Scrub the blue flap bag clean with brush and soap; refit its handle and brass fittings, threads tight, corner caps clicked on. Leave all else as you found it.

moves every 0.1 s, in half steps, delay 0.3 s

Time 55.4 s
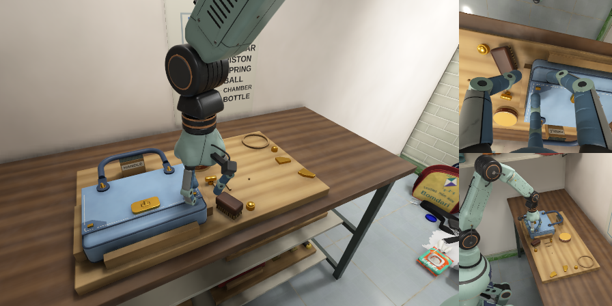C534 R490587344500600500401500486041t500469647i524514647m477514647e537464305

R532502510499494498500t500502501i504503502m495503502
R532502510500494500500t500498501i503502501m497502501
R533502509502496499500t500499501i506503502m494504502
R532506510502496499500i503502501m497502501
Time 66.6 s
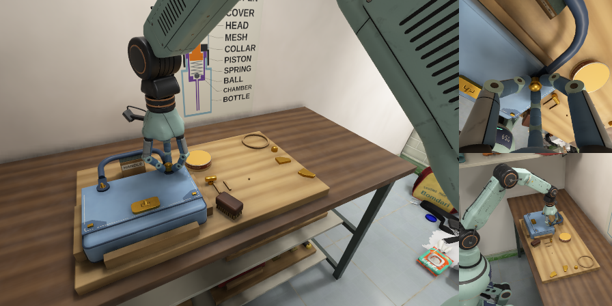C534 R466589367500600500581500559017t500483646i514508646m486509646e521480319

R500502500499610498500t500503499i496498498m503495497
R500502500502568499500
hold
R500502500500504500500
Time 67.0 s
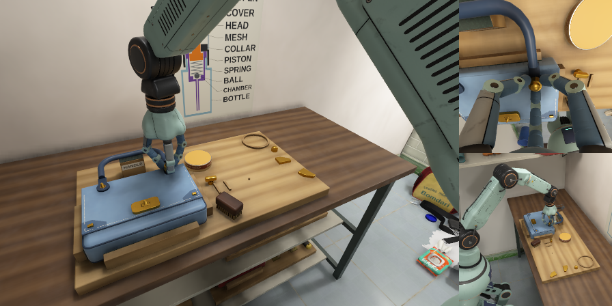C534 R466589367500600499597500476017t500483646i514508646m486509646e521480319

hold
Rt500503499i497499499m503497499
Rt500501500i499500500m501499500
Rt500499500i501501500m499501500
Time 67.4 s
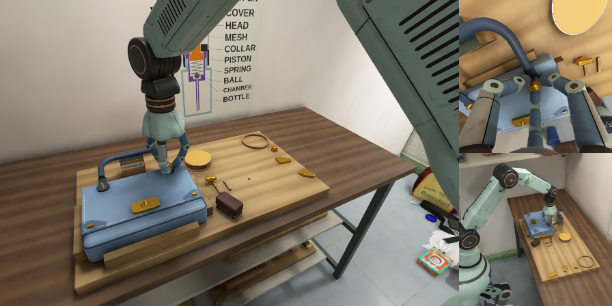C534 R466589367500600500590500456017t500483646i514508646m485508646e521480319

Rt500497500i503501500m497502500
hold
Ri502501500m498501500
R498500501500492500500
R498496501500450500500t500499500
R499494498500406500500
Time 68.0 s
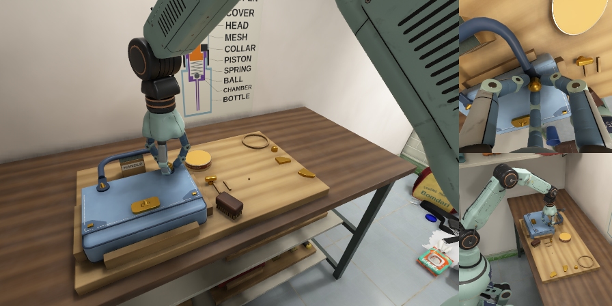C534 R466589367500600500590500456023t500481646i516509646m483510646e521480319

R499492498500386500500t500499500i501501500
R500494500500384500500m499501500
R500496500498382501500t500499501i502501501
R502498499498384501500
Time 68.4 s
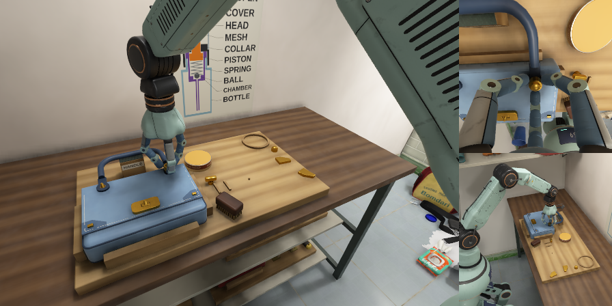C534 R466588367500600500600500501024t500480646i517509646m482510646e521480319

R500498500500380500500
R500500500500382500500
R500500500498384501500
R500500500498384501500
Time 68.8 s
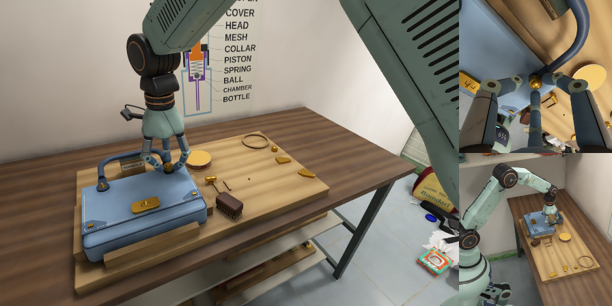C534 R466588367500600500562500578027t500478647i519510647m481511646e522480319

R500500500500384500500
R500500500500382500500
R500500500500382500500
R500500500500382500500
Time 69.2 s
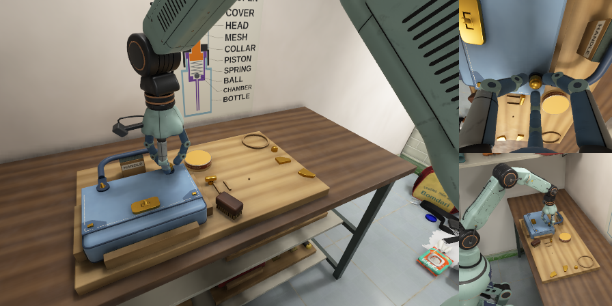C534 R466587367500600500479500598027t500478647i519510647m481511646e522479319

R500500500500384500500
R500500500500382500500
R500500500500382500500
R500500500498382501500
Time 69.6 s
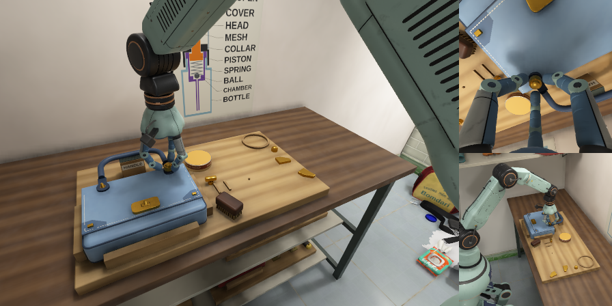C534 R466587367500600500411500546027t500478647i519510647m481511646e522479319

R500500500498382501500
R500500500500382500500
R500500500500382500500
R500502500500384500500
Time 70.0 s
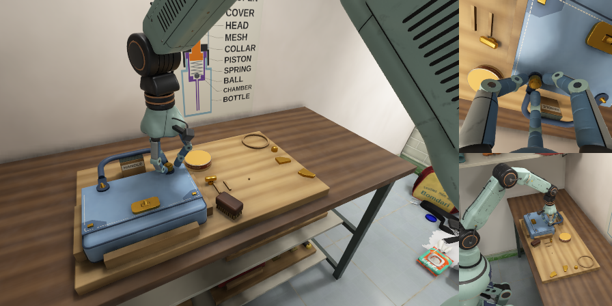C534 R466587367500600500408499461027t500478647i519510647m481511646e522479319

R500504500500384500500
R500504500500382500500
R500504500500380500500
R500506500501390502500t500506500i495498500m503498501
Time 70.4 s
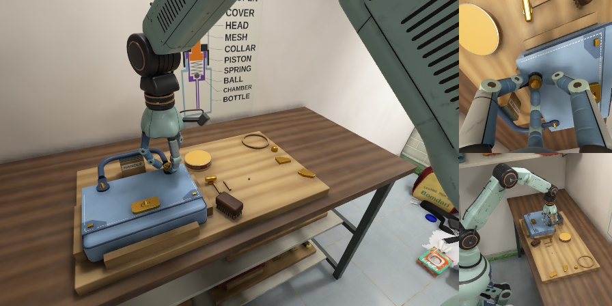C534 R466588367500600500471500404027t500478647i519510647m481511646e522480319

R500504500500430500500
R500500500500476500500t500506500i495498500m504498501
Rt500501500i495497500m505497500
Rt500500499i499499499m505497499
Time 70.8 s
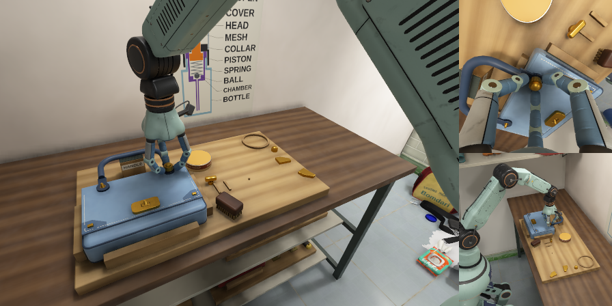C534 R466589367500600500551500414024t500481647i517510647m482510647e521480319

Rm503498499
Rt500509496i491495495m508496495
Rt500514494i485491492m514493492
R500500500500508500500t500515494i483491491m514492491
R500500500500550500500m514492492
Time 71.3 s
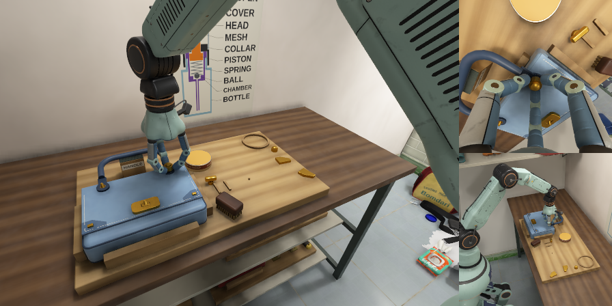C534 R466589367500600500555500416019t500482647i516509647m486508647e521480319

R500500500500594500500m514491492
R500500500500614500500i483491491m515490491
R502500499500616500500t500515493i481490490m517489490
R499500498500618500500t500516492i479489488m519488488
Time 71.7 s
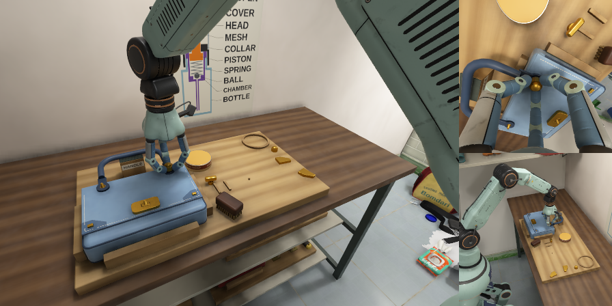C534 R466589367500600500532500405015t500485647i514508646m487508646e521480319

R499502498500618500500t500517491i479489487m520488487
R500502500500616500500
R500500500500618500500
R500500500499618498500
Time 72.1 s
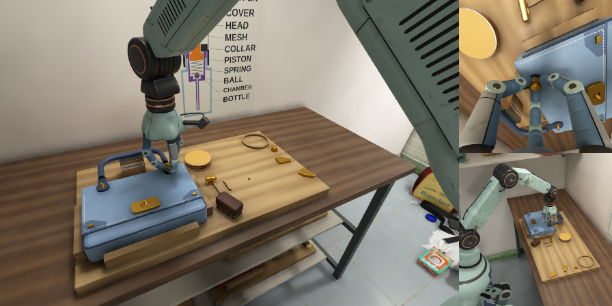C534 R466589367500600500448500415015t500485647i514507646m487508646e521480319

R500500500499616498500
R500500500500618500500
R500500500500618500500
R500502500500616500500
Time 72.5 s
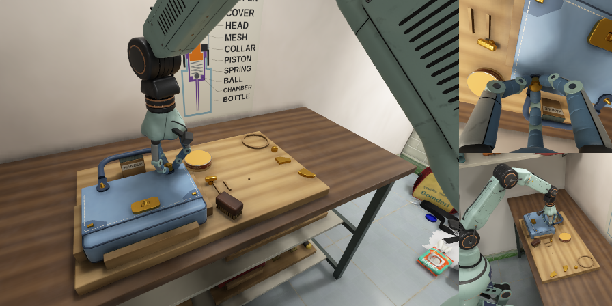C534 R466589367500600500401500485015t500485646i514507646m486508646e521480319

R500502500502620499500
R500500500502620499500
R500500500500618500500i479490487m520487487
R500500500500618500500
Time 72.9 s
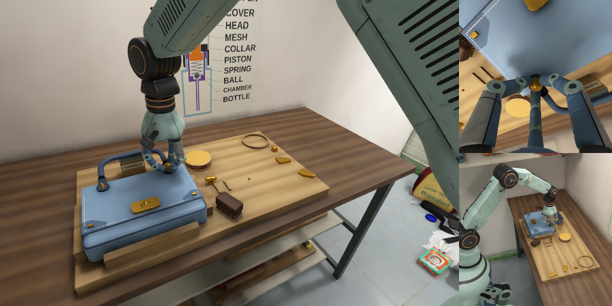C534 R466589367500600500425500566015t500485646i514507646m487508646e521480319

R500502500500618500500
R500502500500618500500
R500500500500616500500
R500500500500618500500
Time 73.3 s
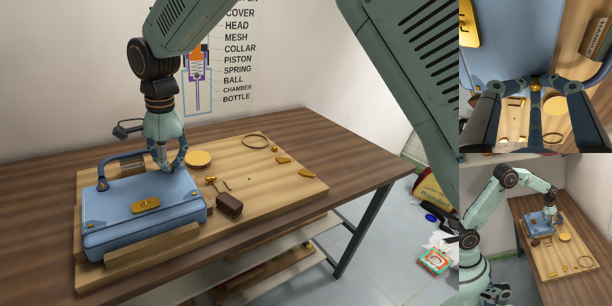C534 R466589367500600500505500600015t500485646i513508646m486508646e521480319

R502502499500616500500
R502502499500618500500
R502500499499618498500
R502500499500618497500
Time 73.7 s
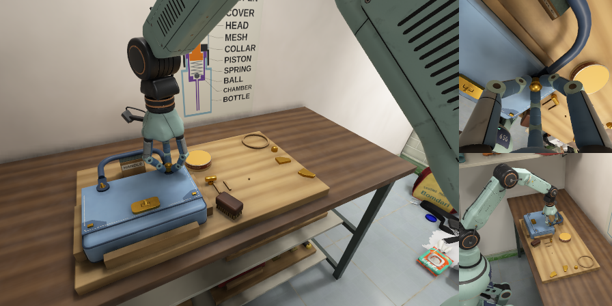C534 R466589367500600500580500560015t500485646i513508646m486508646e521480319

R500502500502610499500
R500502500500570500500
hold
R500500500500504500500t500514493i481492490m517488489
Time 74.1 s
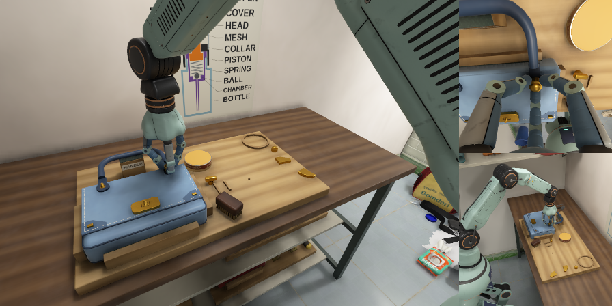C534 R466589367500600500598500478015t500485646i513508646m486508646e521480319

Rt500515492i479491488m519487487
Rt500512494i483493491m515490491
Rt500504498i494497497m506497497
Rt500499500i501500500m500501500
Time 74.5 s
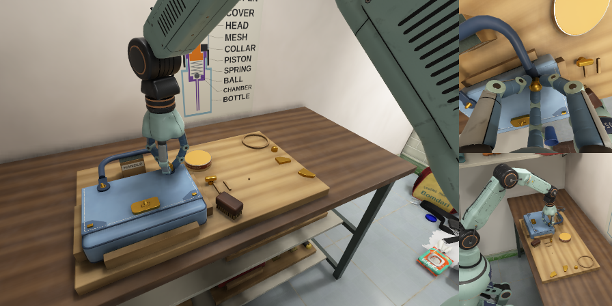C534 R466589367500600500591500458015t500485646i513508646m486508646e521480319

Rt500497500i503501500m498502500
Rt500495500i505502500m496502500
Rt500494500i505502500m496503500
Rt500495500m497502500
Rt500498500i502501500m499501500
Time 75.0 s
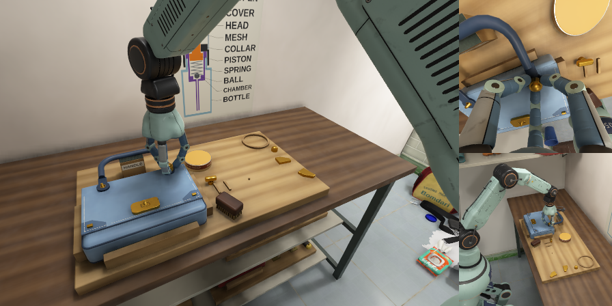C534 R466589367500600500591500458020t500482647i515509647m484509647e521480319

R500500500500492500500
R500498500500450500500
R500494500500408500500
R500492500500386500500
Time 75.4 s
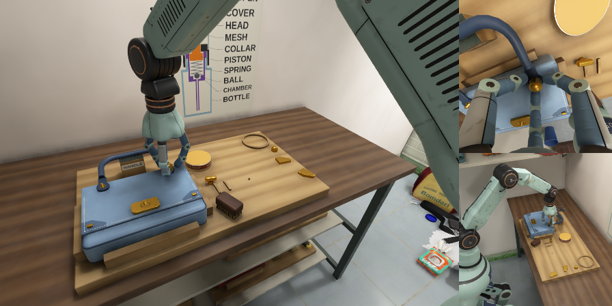C534 R466589367500600500591500459029t500477647i519511647m481511647e521480319

R502494499500384500500
R502496499498384501500
R502498499498382501500
R500498500500384500500
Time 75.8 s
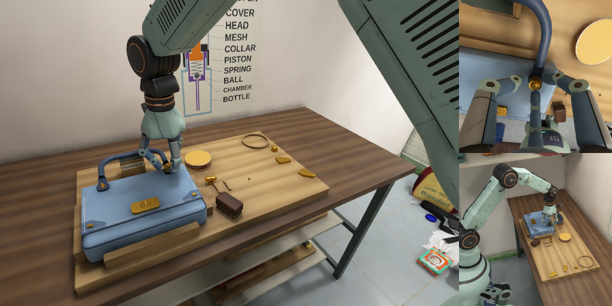C534 R466588367500600500597500525029t500478647i519511647m481511647e522480319

R500500500500382500500
R500500500500384500500
R500500500498382501500
R500500500498382501500
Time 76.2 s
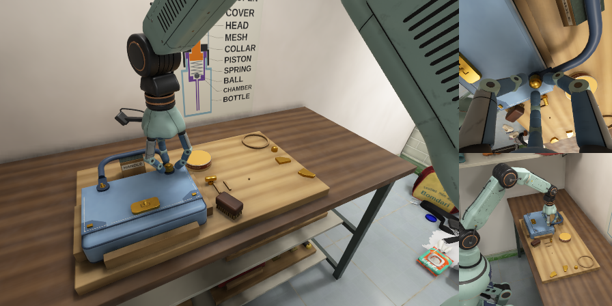C534 R466587367500600500542500591029t500478647i519511647m481511647e522479319

R500500500500382500500
R500500500500384500500
R500500500500382500500
R500500500500382500500
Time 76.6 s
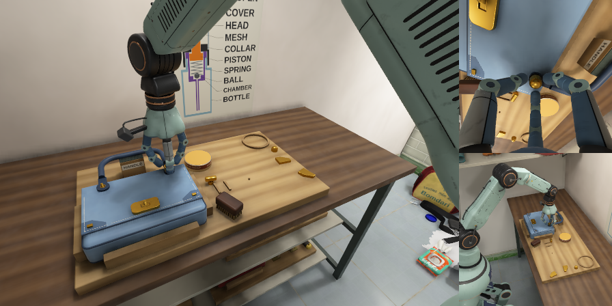C534 R466588367500600500457500590029t500478647i519511647m481511647e522479319

R500500500500382500500
R500500500500380500500
R500500500498382501500
R500500500498384501500
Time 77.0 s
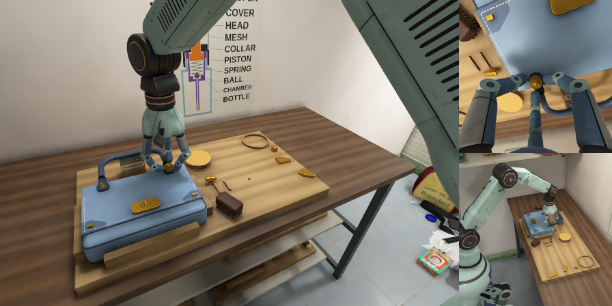C534 R466587367500600500403500524029t500478647i519511647m481511647e522479319

R500500500500382500500
R500500500500384500500
R500502500500384500500
R500504500500382500500
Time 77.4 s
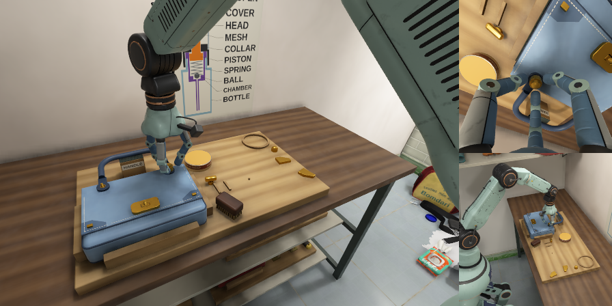C534 R466587367500600500420500439029t500478647i519511647m481511647e522479319

R500504500500382500500
R500504500500380500500
R500506500498388501500t500505500i496497500m505497500
R500504500498432501500
